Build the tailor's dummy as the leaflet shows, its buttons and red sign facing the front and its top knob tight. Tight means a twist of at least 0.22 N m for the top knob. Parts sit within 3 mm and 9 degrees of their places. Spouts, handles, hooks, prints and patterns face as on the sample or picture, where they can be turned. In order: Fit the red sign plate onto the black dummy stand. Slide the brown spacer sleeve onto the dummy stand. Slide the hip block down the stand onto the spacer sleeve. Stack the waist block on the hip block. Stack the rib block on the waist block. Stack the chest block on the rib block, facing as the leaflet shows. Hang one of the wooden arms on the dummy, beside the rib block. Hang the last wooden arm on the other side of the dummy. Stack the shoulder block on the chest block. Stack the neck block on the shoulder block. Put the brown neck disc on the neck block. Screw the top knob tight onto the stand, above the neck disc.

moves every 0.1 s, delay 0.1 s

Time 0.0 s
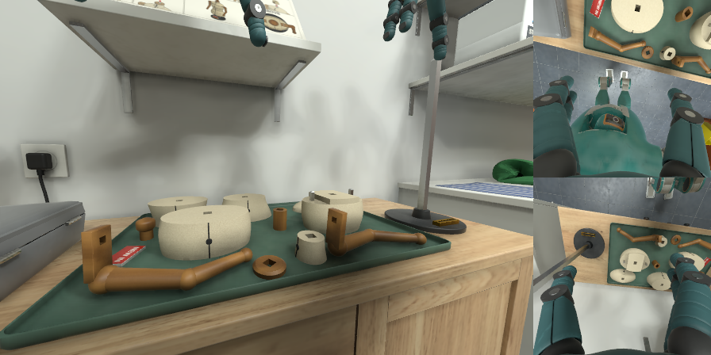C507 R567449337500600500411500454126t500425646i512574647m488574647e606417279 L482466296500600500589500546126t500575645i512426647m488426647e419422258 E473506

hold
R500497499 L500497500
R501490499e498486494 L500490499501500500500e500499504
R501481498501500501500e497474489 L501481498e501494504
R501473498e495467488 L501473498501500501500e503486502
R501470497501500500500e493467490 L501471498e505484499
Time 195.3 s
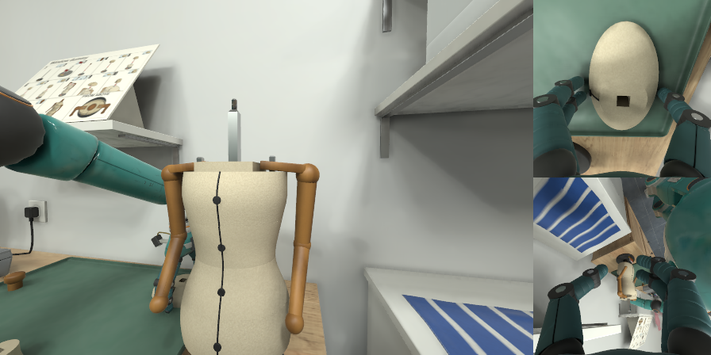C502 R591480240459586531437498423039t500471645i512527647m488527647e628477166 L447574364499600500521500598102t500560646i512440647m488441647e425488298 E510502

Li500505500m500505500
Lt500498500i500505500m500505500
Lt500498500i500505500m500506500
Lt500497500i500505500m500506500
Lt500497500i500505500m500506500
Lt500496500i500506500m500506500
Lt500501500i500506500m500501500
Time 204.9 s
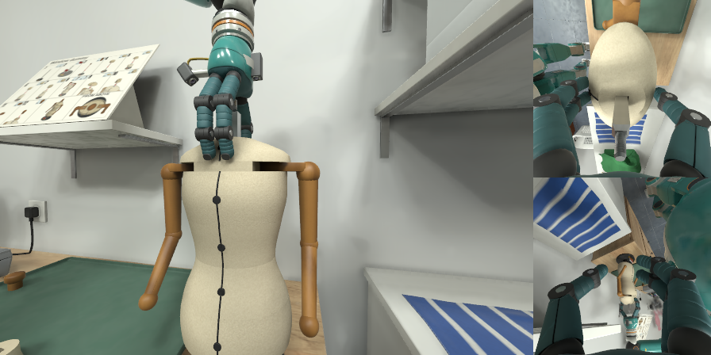C502 R591480240459586531437498423039t500471645i512527647m488527647e628477166 L489493318500600500518500598088t500553645i512448646m488448646e422432284 E510502

Lt500506500i500494500m500494500
Lt500504500i500494500m500494500
Li500497500m500497500
hold
L500497500
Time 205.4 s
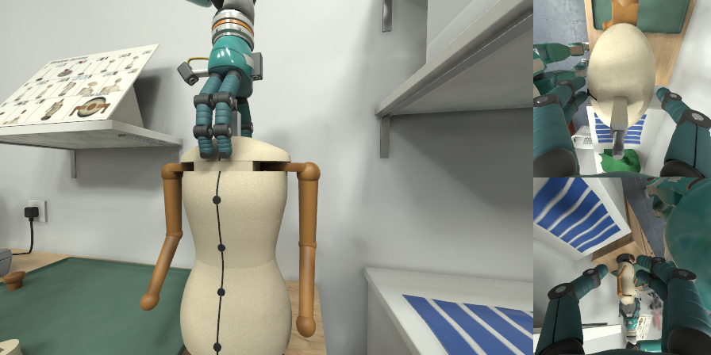C502 R591480240459586531437498423039t500471645i512527647m488527647e629477166 L489493318500600500518500598099t500559646i512442647m488442647e422432284 E510502

L500494499
L500486499
L500476499
L500466498
L500460499
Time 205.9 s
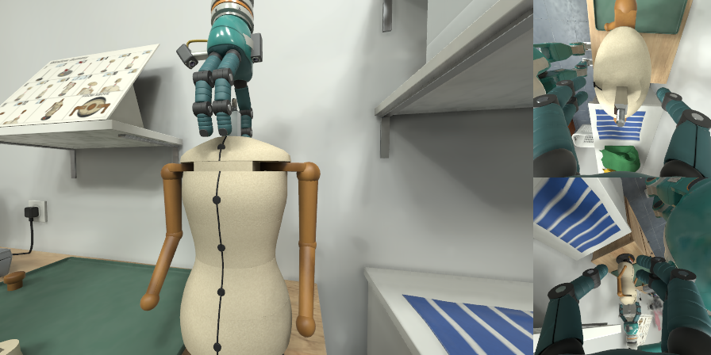C502 R591480240459586531437498423039t500471645i512527647m488527647e629477166 L489485318500600500518500598099t500559646i512443647m488442647e422430282 E510502

L500459499
L500461500t500499500
L500469500
L500480500
L500490500
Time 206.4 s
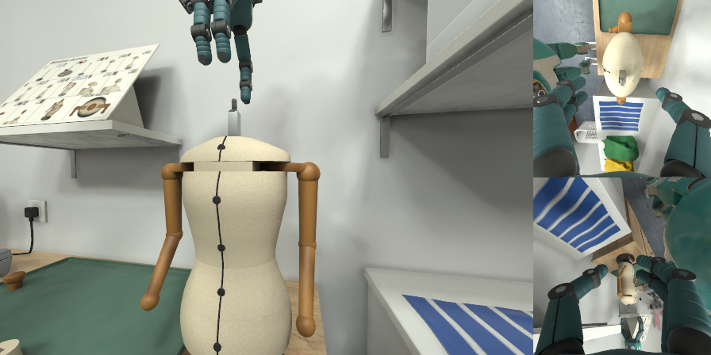C502 R591480240459586531437498423039t500471645i512527647m488527647e628477166 L489465317500600500518500598098t500558645i512443647m488442647e427424279 E510502

hold
hold
L495504501t500499500i500502500m500502500
L490508501t500490500i500510500m500510500
L481515502t500489500i500512500m500512500e483503499
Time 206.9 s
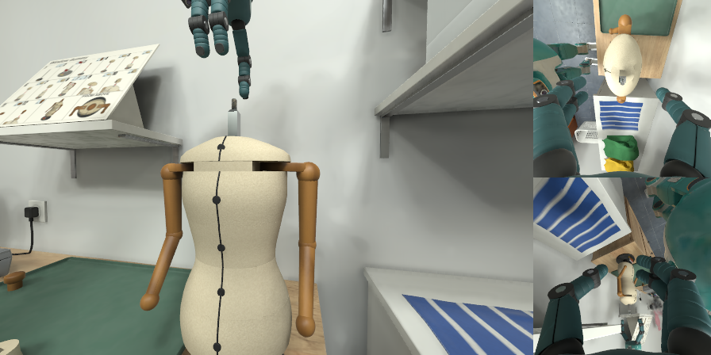C502 R591480240459586531437498423039t500471645i512527647m488527647e628477166 L487465317500600500518500598097t500557645i512444646m488443647e426424279 E510502

L473522503t500490500i500512500m500512500e473506497
L465528504t500494500i500512500m500512500
L461533504500501500500t500496500i500505500m500505500
L459534503t500496500i500505500m500505500
L460536501500502500500t500493500i500503500m500504500
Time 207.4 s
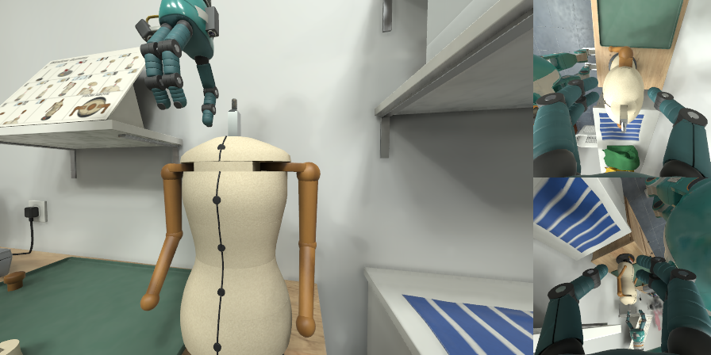C502 R591480240459586531437498423039t500471645i512527647m488527647e629477166 L468480319500600500519500598068t500544646i512459647m488459647e407430276 E510502

L461536499500503500500t500501500i500505500m500505500
L461537498500504501500t500488499i500513499m500513499
L461537498500504501500t500497500i500502500m500502500e470515487
L461537498500504500500t500486498i500508499m500507499
L462537498500505500500t500502500i500494500m500494500
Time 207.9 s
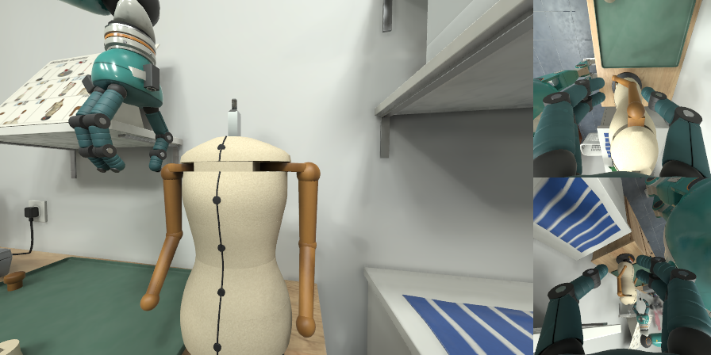C502 R591480240459586531437498423039t500471645i512527647m488527647e628477166 L447500318500600500526500597051t500535645i512467646m488467646e389440270 E510502

L462539498500506500500
L463539499500508500500
L464539499500510500500
L464539499500510501500
L464540498500511501500
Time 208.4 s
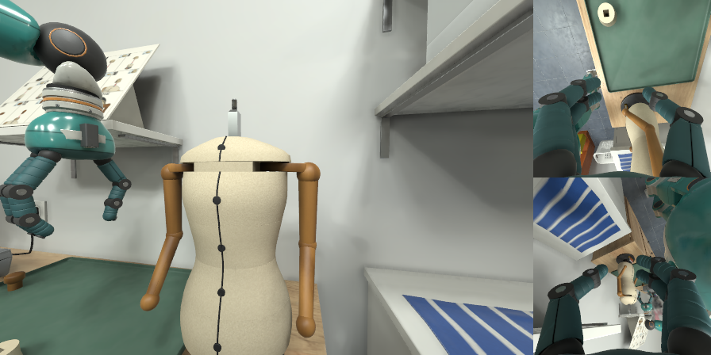C502 R591480240459586531437498423039t500471645i512527647m488527647e629477166 L429519317500600500539500592058t500538645i512463646m488463646e379448264 E510502

L465540498500511500500
L465540499500511500500e489509489
L465541500501511500500
L466541501501511500500
L468542501500510500500
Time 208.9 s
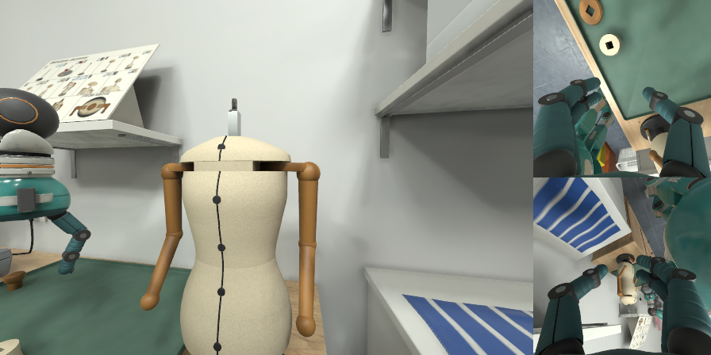C502 R591480240459586531437498423039t500471645i512527647m488527647e628477166 L410541317500600500557500582058t500538645i512462646m488463646e372454258 E510502

L470541502500509500500
L475536501500508500500
L481529501501506500500
L489520501501504501500
L496512500
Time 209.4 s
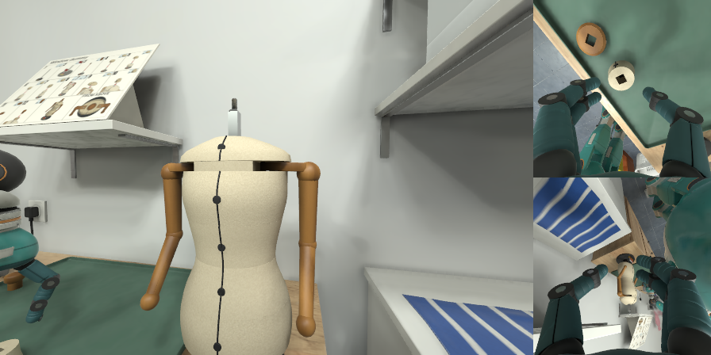C502 R591480240459586531437498423039t500471645i512527647m488527647e629477166 L397560317500600500568500573058t500538645i512462646m488462646e371461259 E510502

L499505500
hold
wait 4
L500499499
hold
hold
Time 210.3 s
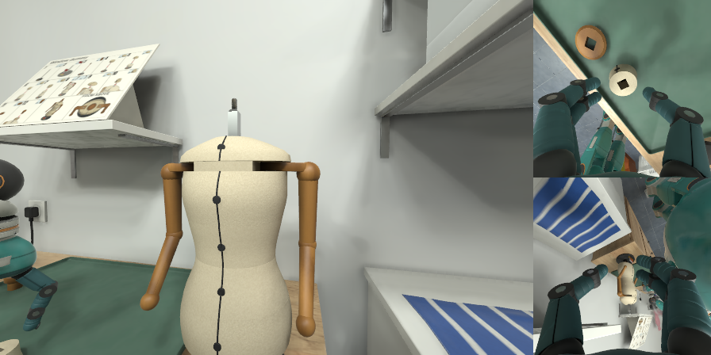C502 R591480240459586531437498423039t500471645i512527647m488527647e629477166 L396562317499600501569500573058t500538645i512462646m488462646e371462260 E510502

hold
L500503501500501499500
L500506501
L500511501499501499500
L500515501499501500500
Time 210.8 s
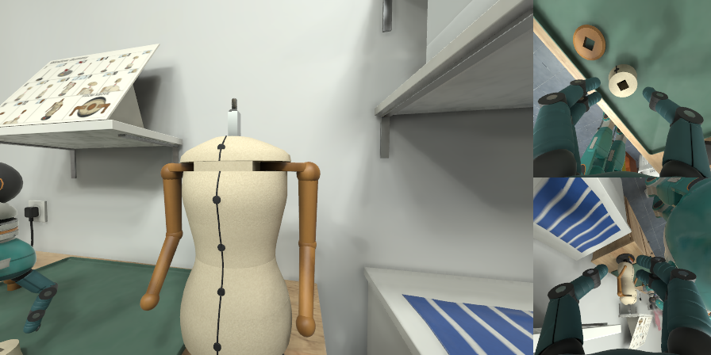C502 R591480240459586531437498423039t500471645i512527647m488527647e629477166 L396564317501600500570500572058t500538645i512462646m488462646e371463261 E510502

L500515500
L500513500500501500500
L500509500
L501505500
hold
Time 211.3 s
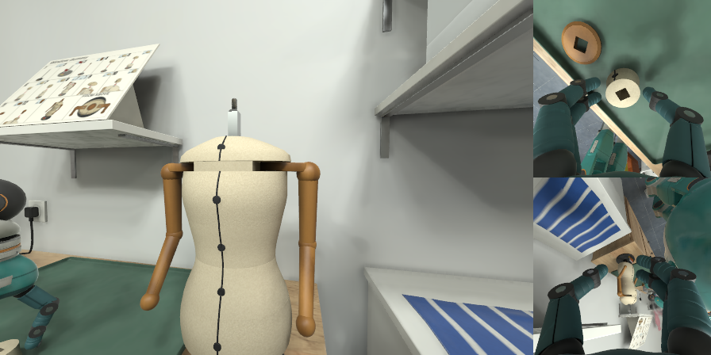C502 R591480240459586531437498423039t500471645i512527647m488527647e629477166 L397570317500600500571500571058t500538645i512462646m488462646e373465263 E510502

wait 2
Lt500495500i500505500m500505500
hold
Lt500495500
Lt500495500i500505500m500505500
Lt500495500i500505500
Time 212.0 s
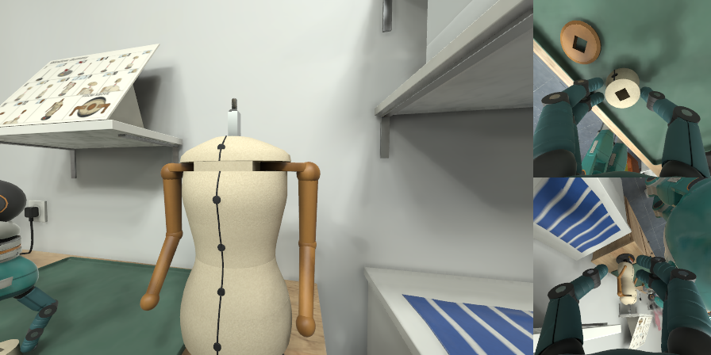C502 R591480240459586531437498423039t500471645i512527647m488527647e629477166 L397570317500600500571500571049t500533645i512467646m488467646e373465263 E510502

Lt500495500m500504500
Lt500498500i500504500m500504500
Lt500499500i500501500m500500501
Lt500487496i500509498m500509498
Lt500474491i500518495m500518495
Lt500467486i500525492m500525492
Li500525492m500525492
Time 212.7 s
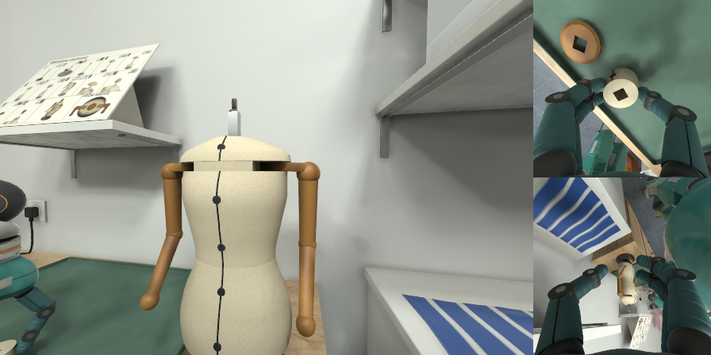C502 R591480240459586531437498423039t500471645i512527647m488527647e628477166 L397570317500600500571500571040t500528645i512470646m488471646e373465263 E510502

Lt500469486i500527491m500527491
hold
Lt500469487
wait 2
L500497500
L500493500500499500500
L503485500500498500500e500492497
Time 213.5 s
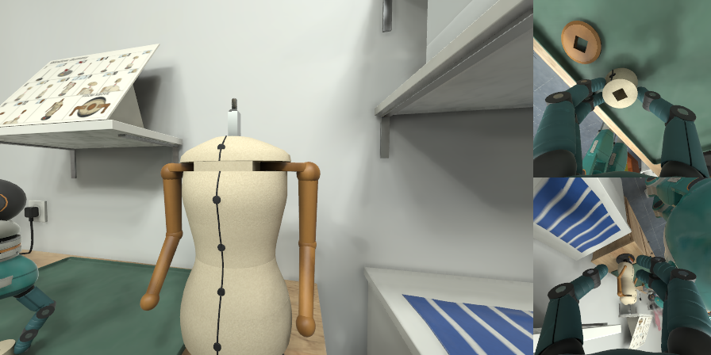C502 R591480240459586531437498423039t500471645i512527647m488527647e629477166 L397570317500600500570500571039t500527645i512470646m488471646e372465263 E510502

L508478500500496500500e499488494
L514469500500491500500e499487493
L520463499500487500500
L527458499500483500500
L530457498499481500500
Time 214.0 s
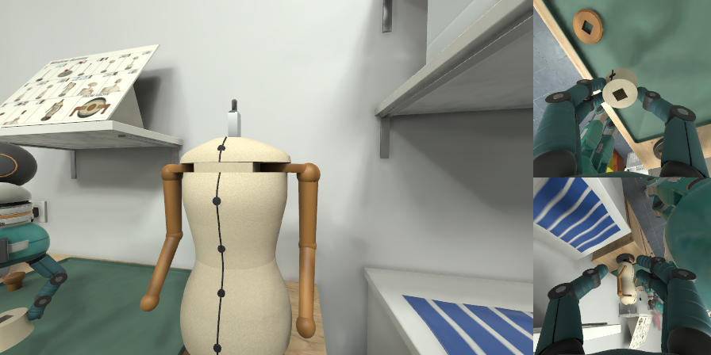C502 R591480240459586531437498423039t500471645i512527647m488527647e629477166 L404555317500600500558500581039t500527645i512470646m488471646e372460260 E510502

L532456499499480500500
L532456499499480500500
L532456498499480500500
L531455497500481500500e509483504
L530455495500484500500
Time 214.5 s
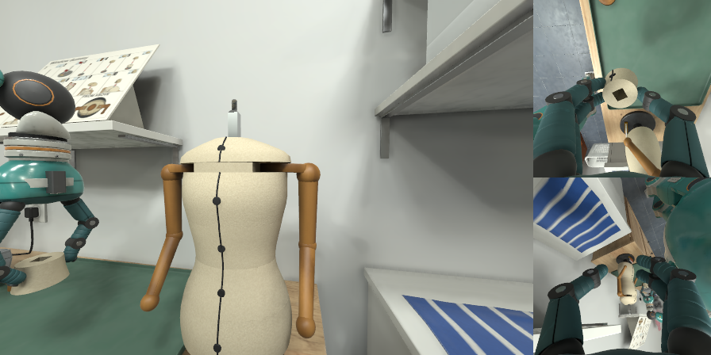C502 R591480240459586531437498423039t500471645i512527647m488527647e629477166 L421531316500600500525500597039t500527645i512471646m488471646e374453260 E510502

L529455493499486499500
L528454493499487499500
L527454492499488500500
L528454492500488500500
L528454493500488500500e516481506
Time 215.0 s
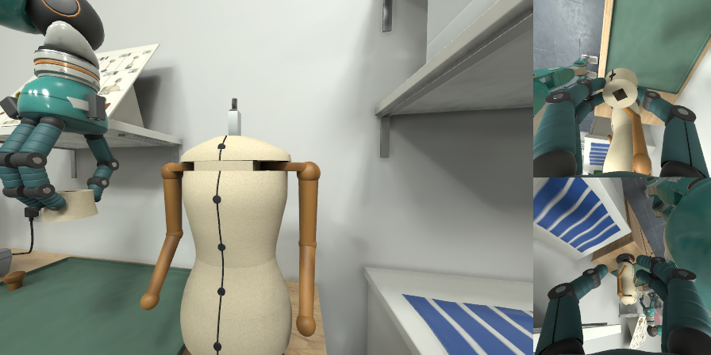C502 R591480240459586531437498423039t500471645i512527647m488527647e629477166 L436505313501600499500501600039t500527645i512471646m488471646e379444262 E510502

L529455494499487500500e521478508
L531457497499485500500e523477508
L534460501499483500500
L536461504500481500500
L537462507500479499500
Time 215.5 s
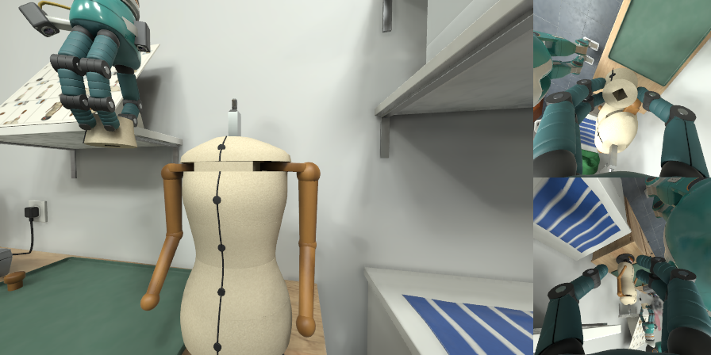C502 R591480240459586531437498423039t500471645i512527647m488527647e629477166 L455480312501600499469501595039t500527645i512471646m488471646e394431268 E510502

L538463508500478499500
L539465508499478500500
L541467508500479500500
L542476508500480500500
L540486507500482499500
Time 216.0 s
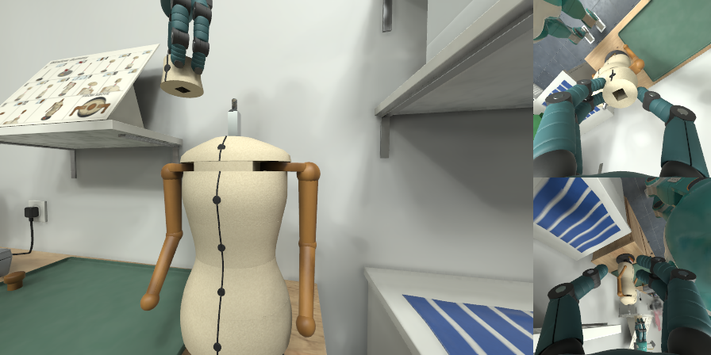C502 R591480240460586531437498423039t500471645i512527647m488527647e628477166 L474463315502600499437502578039t500527645i512471646m488471646e411423273 E510502

L534497506500486499500
L526503505500490500500e525496503
L515506503500494500500
L507505501
hold
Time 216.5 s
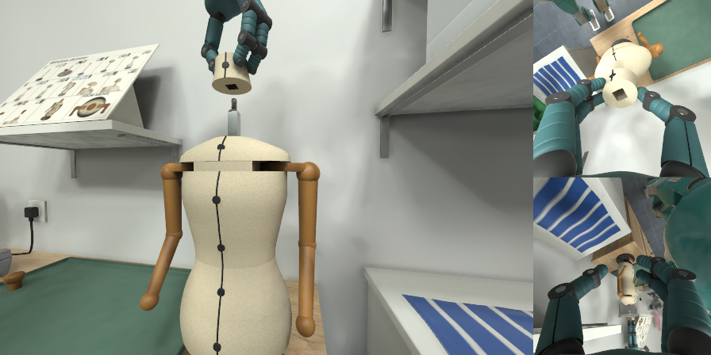C502 R591480240459586531437498423039t500471645i512527647m488527647e628477166 L488463318502600499423502563039t500527645i512471646m488471646e427420275 E510502

L500501500
hold
hold
L500501500
L500503500
L500505501500501500500
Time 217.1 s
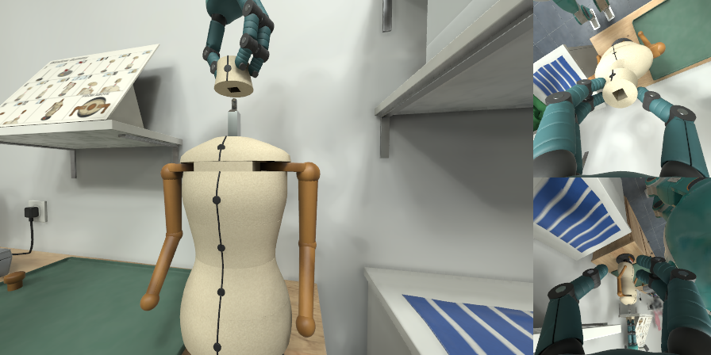C502 R591480240459586531437498423039t500471645i512527647m488527647e628477166 L488464318502600499423502564039t500527645i512471646m488471646e427420276 E510502

L500507501
L500509500
L500511500
L500512500
L500512500t500470488
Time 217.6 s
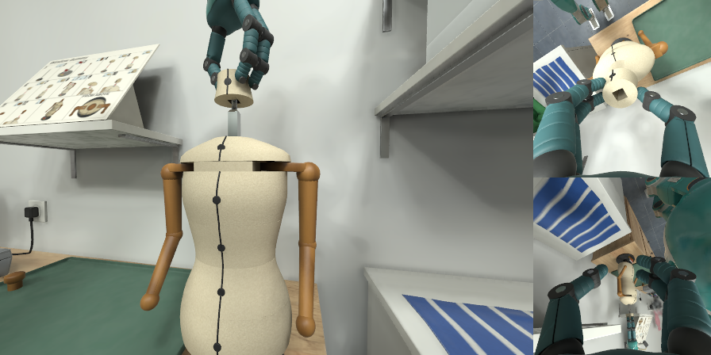C502 R591480240459586531437498423039t500471645i512527647m488527647e628477166 L488468318502600499423502564039t500527645i512471646m488471646e426421276 E510502

L501514501
L500516500
L500518500
L500519500
L500517500
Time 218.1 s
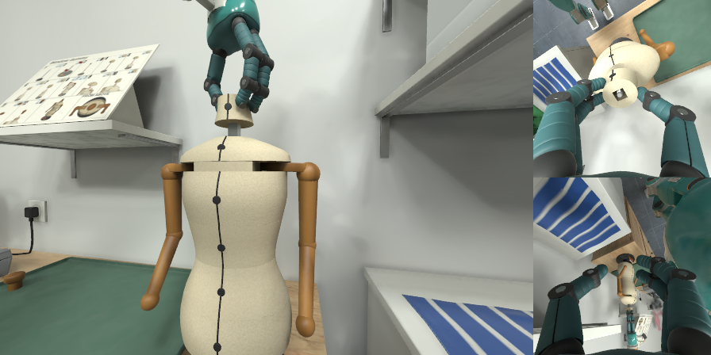C502 R591480240459586531437498423039t500471645i512527647m488527647e629477166 L489477318502600499423502564039t500527645i512471646m488471646e424424278 E510502

L500512500
L500508500
L500504501
L500502501
hold
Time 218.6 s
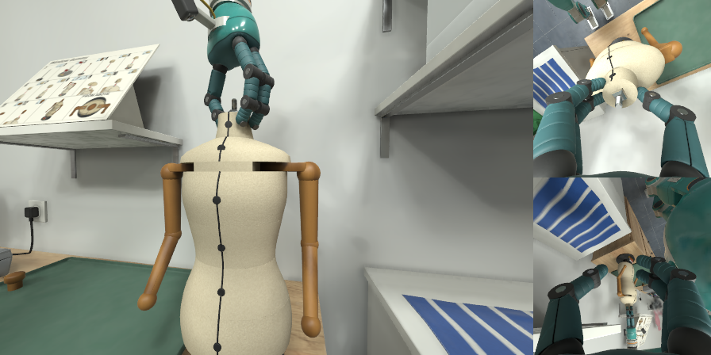C502 R591480240459586531437498423039t500471645i512527647m488527647e628477166 L489482318502600499423502564039t500527645i512471646m488471646e423425279 E510502

hold
Lt500479493i500523495m500524493
Lt500492501i500508501m500508501
Lt500516507i500482506m500486505
Lt500537503i500461501m500463502
Lt500542500i500468501m500460499
Lt500531496i500476496m500469496
Lt500515496i500485496m500484496
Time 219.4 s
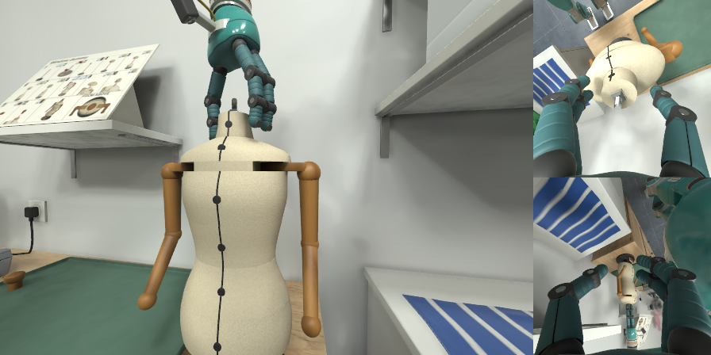C502 R591480240459586531437498423039t500471645i512527647m488527647e629477166 L489482319502600499423502564109t500564649i512438650m488436650e423425279 E510502

Lt500508497
Lt500505498
L500499500t500494499i500507499m500508499
L500496500t500489500i500511500m500512500
L500488499t500489500i500511500m500511500
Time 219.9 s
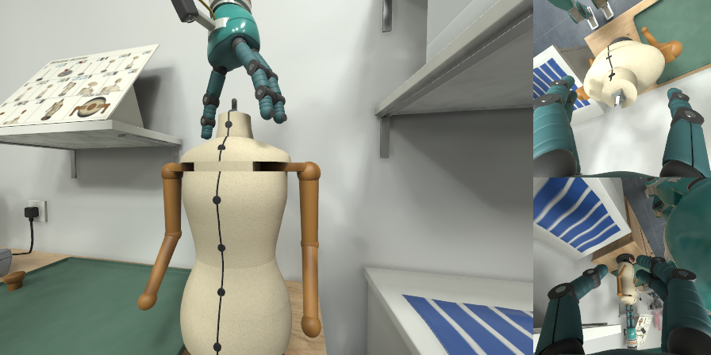C502 R591480240459586531437498423039t500471645i512527647m488527647e628477166 L489482318502600499423502564126t500573646i512429647m488428647e423425279 E510502

L500480499t500491499i500511499m500511499
L499471500t500493499i500511499m500511499
L498463501t500494500i500511500m500511500
L495461503t500494500i500512499m500512500
L492466506t500493500i500513495m500513495
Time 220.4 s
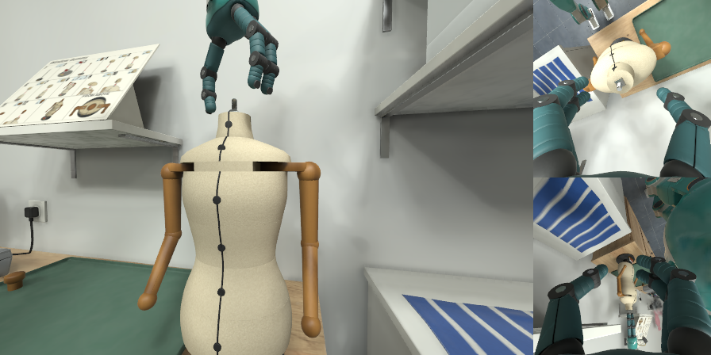C502 R591480240459586531437498423039t500471645i512527647m488527647e628477166 L488467319502600499423502564091t500557646i512449647m488449647e426421276 E510502

L491475507t500492500i500512491m500512492
L491485506t500491500i500506493m500510489
L493493504t500491497i500504493m500504493
Lt500491493i500504493m500504493
L499500501t500491490i500504495m500502496
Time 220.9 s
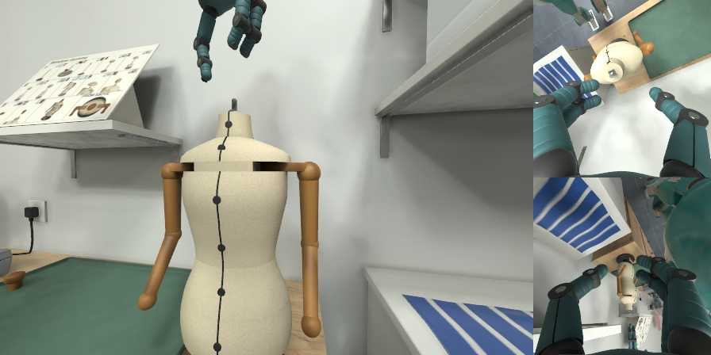C502 R591480240459586531437498423039t500471645i512527647m488527647e629477166 L484458321502600499423502564065t500546645i512463638m488465636e427420276 E510502

hold
Lt500496494
Lt500497495
Lt500498500i500501499m500501500
L500501501t500497502i500504499m500504499
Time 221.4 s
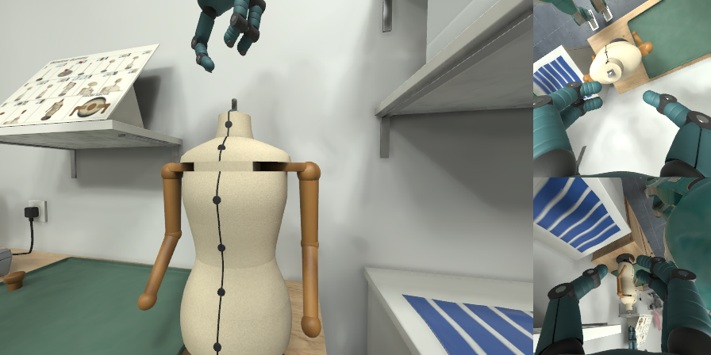C502 R591480240459586531437498423039t500471645i512527647m488527647e629477166 L484457322502600499423502564051t500535633i512467633m488467632e427420276 E510502

Lt500500499i500499500m500499500
Lt500500497i500499500m500499500
hold
hold
B499501499
B498505496
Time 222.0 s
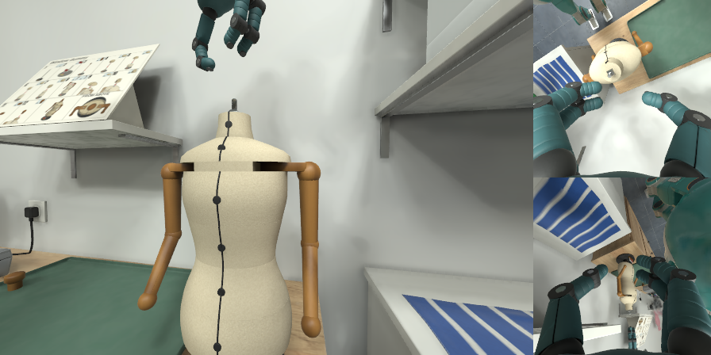C502 R591480240459586531437498423039t500471645i512527647m488527647e629477166 L484458322502600499423502564050t500534631i512467632m488467632e427421276 E510502

B496511491
B493517485
B491522481
B489527477
B488531474
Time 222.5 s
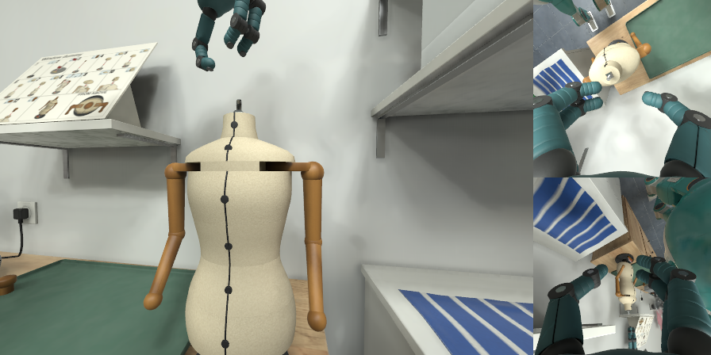C502 R592480240459586531437498423039t500471645i512527647m488527647e628477166 L484458322502600499423502564050t500535631i512467632m488467632e427421276 E510502

B487533472
B486535470
B486537469
B486537468
B486536469
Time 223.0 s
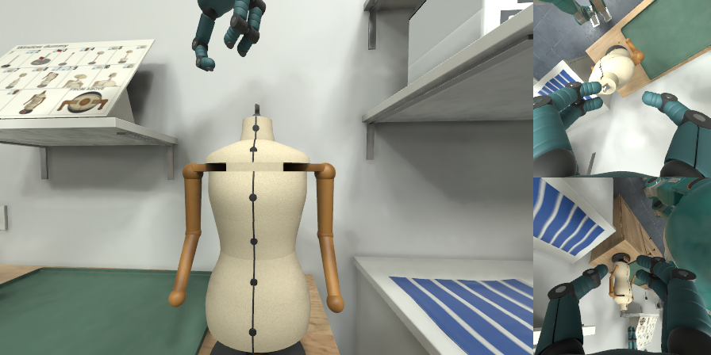C502 R591480240459586531437498423039t500471645i512527647m488527647e628477166 L484458322502600499423502564050t500535631i512467632m488467632e427421276 E510502

B486534471
L501500500 B487532473
B489528476
B491524479
B493519483
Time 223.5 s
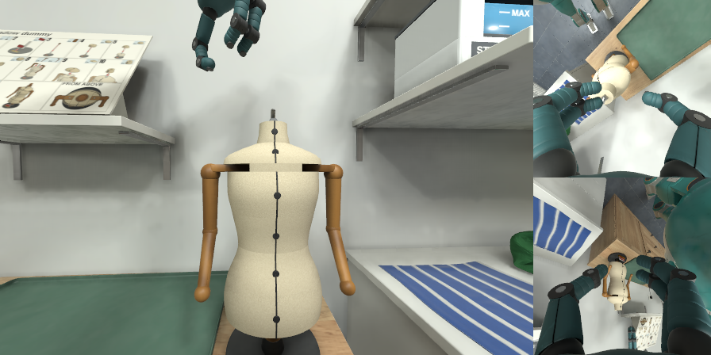C502 R591480240459586531437498423039t500471645i512527647m488527647e629477166 L484458322502600499423502564050t500535631i512467632m488467632e427421276 E510502

B494514488
B496508493
hold
hold
hold
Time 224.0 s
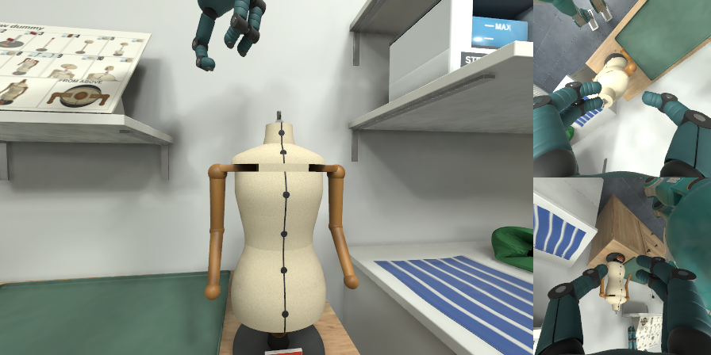C502 R591480240460586531437498423039t500471645i512527647m488527647e629477166 L484458322502600499423502564050t500535631i512467632m488467632e427421276 E510502

hold
hold
hold
hold
hold
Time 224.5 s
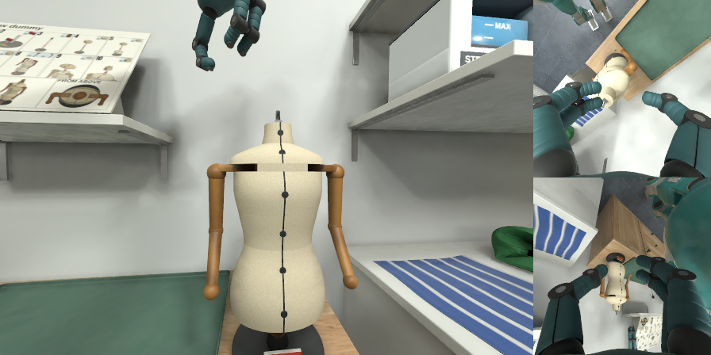C502 R591480240459586531437498423039t500471645i512527647m488527647e629477166 L484458322502600499423502564050t500535631i512467632m488467632e427421276 E510502

L497504499500503500500
L491509497500506500500
L483519495500512500500
L477528494500517500500
L471536493500522500500
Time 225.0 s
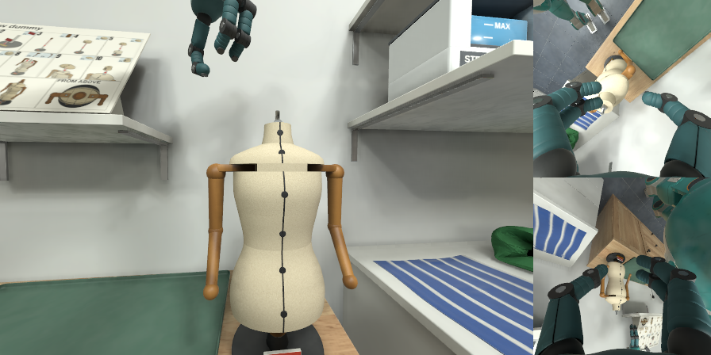C502 R591480240459586531437498423039t500471645i512527647m488527647e628477166 L480462320502600499430502571050t500535631i512467632m488467632e422422276 E510502

L467540491500525500500
L466542490500526500500
L466543490500526500500
L466543491500526500500
L466543491500526500500e467518488
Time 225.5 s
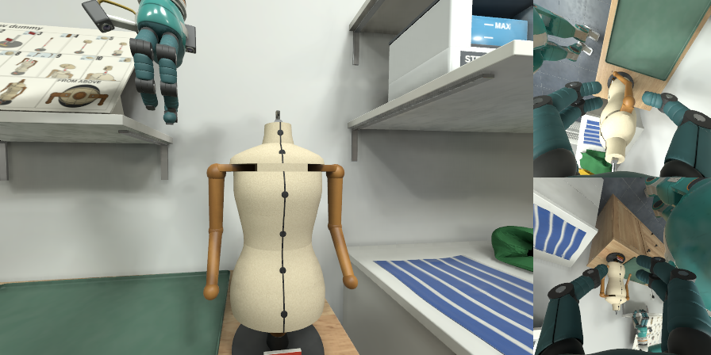C502 R591480240459586531437498423039t500471645i512527647m488527647e629477166 L463483316501600499468502595050t500535631i512467632m488467632e401432274 E510502

L465542491501526501500
L465542490501526501500
L466542490500526500500
L466543491500526500500
L465543491500526500500
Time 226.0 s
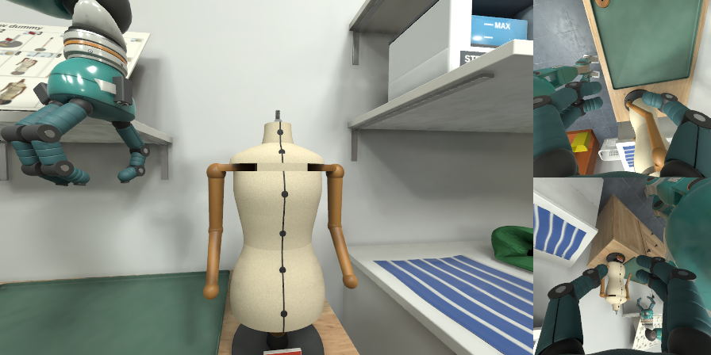C502 R591480240459586531437498423039t500471645i512527647m488527647e629477166 L443508310501600499521501598050t500535631i512467632m488467632e381445265 E510502

L465542491500527501500
L466542490500527501500
L466542490500526500500
L465543491500526500500
L465543491501526500500
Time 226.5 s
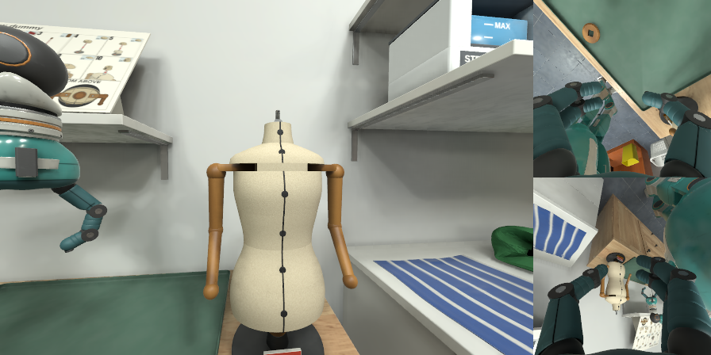C502 R591480240459586531437498423039t500471645i512527647m488527647e628477166 L424532305500600499565501576050t500535631i512467632m488467632e370454254 E510502

L466543490501527500500
L466542490501527500500
L466542491500526500500
L468541492500524500500
L473537493500521500500
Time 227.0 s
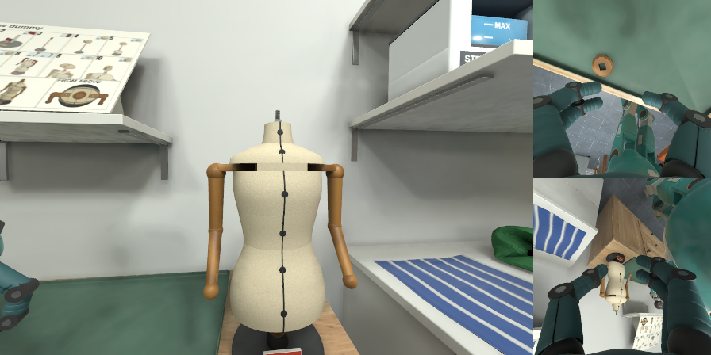C502 R591480240459586531437498423039t500471645i512527647m488527647e629477166 L406555299500600500593500537050t500535631i512467632m488467632e366459248 E510502

L479530494501516500500e499503502
L488521497501510500500
L495511499
L498507498
L500501500500501500500
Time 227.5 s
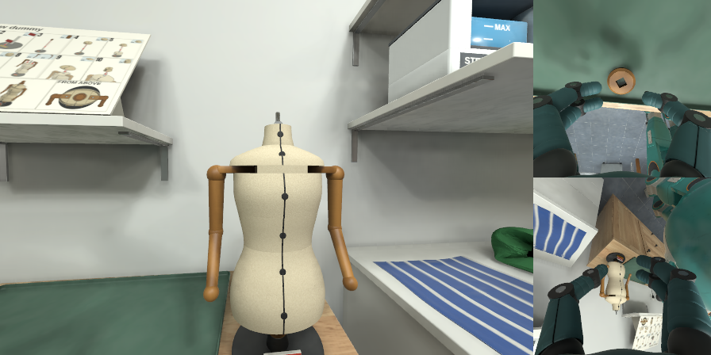C502 R591480240459586531437498423039t500471645i512527647m488527647e628477165 L398567297500600500598500517050t500535631i512467632m488467632e366461248 E510502

L500500500
hold
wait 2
L500499500
hold
L500499499
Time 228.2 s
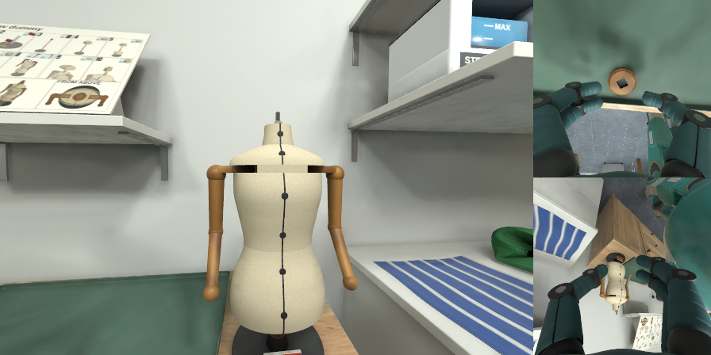C502 R591480240459586531437498423039t500471645i512527647m488527647e628477165 L398568297500600500599500517050t500535631i512467632m488467632e366461248 E510502

hold
hold
hold
L501503500
L501507500
L500513500
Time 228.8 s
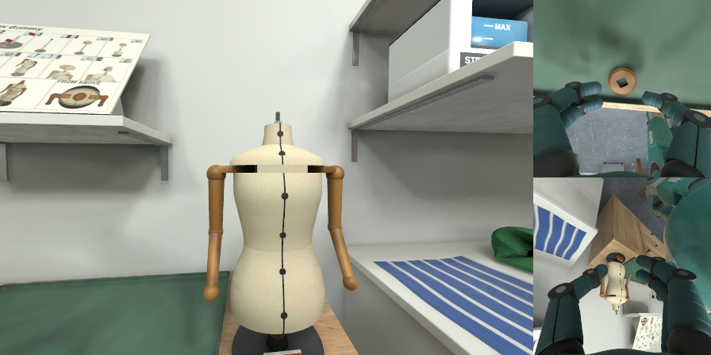C502 R591480240459586531437498423039t500471645i512527647m488527647e628477165 L398568297500600500599500517050t500535631i512467632m488467632e366462248 E510502

L500516501500501501500
L500514501
L501509500500500500500
L500504500
L500501500
